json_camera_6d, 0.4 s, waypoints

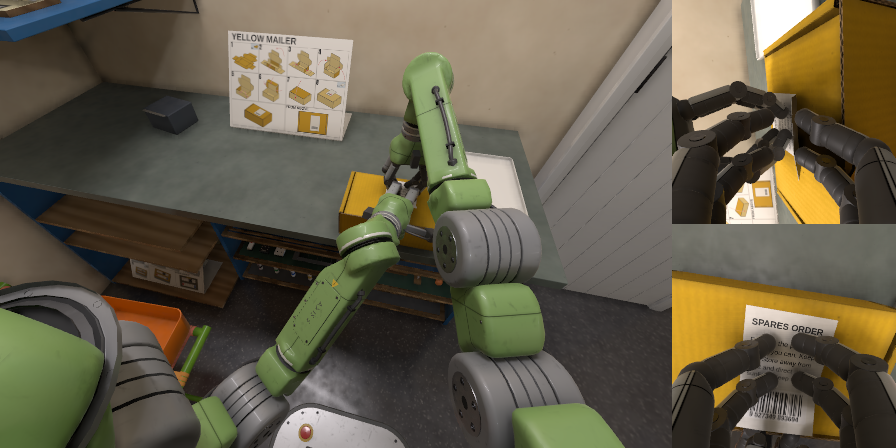R 162 -87 679, 0 64 77, 100 4 -4, 12, tips 18 -14 146, 18 14 146, -18 14 146, -18 -13 146. L 148 -46 621, 40 -34 85, -20 87 44, 16, tips 19 16 147, 18 -16 147, -18 -16 146, -18 18 147. Base. Head 14 50. Camera 1359, 0 -64 -77
{"right": {"position": [0.162, -0.087, 0.679], "rotation": [0.060, -0.769, 0.637, 0.998, 0.043, -0.041], "gripper": 0.012, "thumb": [0.018, -0.014, 0.146], "index": [0.018, 0.014, 0.146], "middle": [-0.018, 0.014, 0.146], "ring": [-0.018, -0.013, 0.146]}, "left": {"position": [0.148, -0.046, 0.621], "rotation": [0.892, 0.348, -0.287, -0.199, 0.875, 0.442], "gripper": 0.016, "thumb": [0.019, 0.016, 0.147], "index": [0.018, -0.016, 0.147], "middle": [-0.018, -0.016, 0.146], "ring": [-0.018, 0.018, 0.147]}, "base": [0.000, 0.000, 0.000], "head": [0.243, 0.871]}

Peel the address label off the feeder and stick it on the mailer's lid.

{"right": {"position": [0.162, -0.079, 0.686], "rotation": [0.059, -0.761, 0.646, 0.998, 0.043, -0.040], "gripper": 0.000, "thumb": [0.018, -0.008, 0.144], "index": [0.018, 0.004, 0.143], "middle": [-0.018, 0.003, 0.143], "ring": [-0.018, -0.004, 0.142]}, "left": {"position": [0.147, -0.046, 0.621], "rotation": [0.893, 0.348, -0.286, -0.200, 0.875, 0.441], "gripper": 0.016, "thumb": [0.019, 0.016, 0.147], "index": [0.018, -0.016, 0.147], "middle": [-0.018, -0.016, 0.147], "ring": [-0.018, 0.014, 0.146]}, "base": [0.000, 0.000, 0.000], "head": [0.241, 0.870]}
